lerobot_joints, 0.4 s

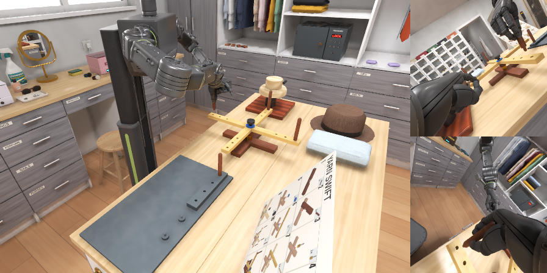R joints 80 52 -101 132 80 -40 -11, 339 -49 169, 0 6 -100, 3 100 6, 10, tips 13 28 104, 20 50 106, 5 50 105, -8 35 52, -18 33 47. L joints 2 69 -46 134 -6 -22 63, 377 142 111, 29 -35 -89, -75 49 -44, 0, tips 28 -66 79, 24 -92 102, 4 -33 54, -8 -32 49, -18 -32 46. Torso joints 839. Base. Camera 499 -1090 629, -16 83 -54, 98 18 -1
{"right_j1.pos": 80.5, "right_j2.pos": 52.5, "right_j3.pos": -101.3, "right_j4.pos": 131.8, "right_j5.pos": 79.8, "right_j6.pos": -39.8, "right_j7.pos": -10.8, "right_grip.pos": 12, "right_thumb_x.pos": 12.6, "right_thumb_y.pos": 27.7, "right_thumb_z.pos": 104.4, "right_index_x.pos": 19.6, "right_index_y.pos": 50.5, "right_index_z.pos": 105.8, "right_middle_x.pos": 5.3, "right_middle_y.pos": 49.8, "right_middle_z.pos": 105.3, "right_ring_x.pos": -8.3, "right_ring_y.pos": 34.6, "right_ring_z.pos": 51.8, "right_little_x.pos": -18.3, "right_little_y.pos": 32.9, "right_little_z.pos": 47.2, "left_j1.pos": 2.3, "left_j2.pos": 68.8, "left_j3.pos": -46.4, "left_j4.pos": 133.5, "left_j5.pos": -5.6, "left_j6.pos": -22.0, "left_j7.pos": 63.0, "left_grip.pos": 0, "left_thumb_x.pos": 28.0, "left_thumb_y.pos": -65.6, "left_thumb_z.pos": 79.2, "left_index_x.pos": 24.2, "left_index_y.pos": -92.3, "left_index_z.pos": 101.8, "left_middle_x.pos": 4.4, "left_middle_y.pos": -33.3, "left_middle_z.pos": 54.1, "left_ring_x.pos": -8.1, "left_ring_y.pos": -31.6, "left_ring_z.pos": 49.3, "left_little_x.pos": -18.4, "left_little_y.pos": -31.6, "left_little_z.pos": 45.6, "t1.pos": 839.4, "forward.pos": 0.0, "left.pos": 0.0, "turn_left.pos": 0.0}

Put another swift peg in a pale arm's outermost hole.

{"right_j1.pos": 80.1, "right_j2.pos": 52.3, "right_j3.pos": -101.5, "right_j4.pos": 131.9, "right_j5.pos": 78.8, "right_j6.pos": -39.5, "right_j7.pos": -10.2, "right_grip.pos": 0, "right_thumb_x.pos": 12.7, "right_thumb_y.pos": 31.4, "right_thumb_z.pos": 103.5, "right_index_x.pos": 19.2, "right_index_y.pos": 48.6, "right_index_z.pos": 105.3, "right_middle_x.pos": 5.2, "right_middle_y.pos": 48.1, "right_middle_z.pos": 104.5, "right_ring_x.pos": -8.4, "right_ring_y.pos": 34.7, "right_ring_z.pos": 51.7, "right_little_x.pos": -18.1, "right_little_y.pos": 32.9, "right_little_z.pos": 47.1, "left_j1.pos": 2.3, "left_j2.pos": 68.8, "left_j3.pos": -46.4, "left_j4.pos": 133.5, "left_j5.pos": -5.5, "left_j6.pos": -22.0, "left_j7.pos": 63.0, "left_grip.pos": 0, "left_thumb_x.pos": 28.0, "left_thumb_y.pos": -65.5, "left_thumb_z.pos": 79.2, "left_index_x.pos": 24.0, "left_index_y.pos": -92.6, "left_index_z.pos": 102.2, "left_middle_x.pos": 4.4, "left_middle_y.pos": -33.3, "left_middle_z.pos": 54.0, "left_ring_x.pos": -8.2, "left_ring_y.pos": -31.8, "left_ring_z.pos": 49.6, "left_little_x.pos": -18.3, "left_little_y.pos": -31.6, "left_little_z.pos": 45.5, "t1.pos": 839.4, "forward.pos": 0.0, "left.pos": 0.0, "turn_left.pos": 0.0}
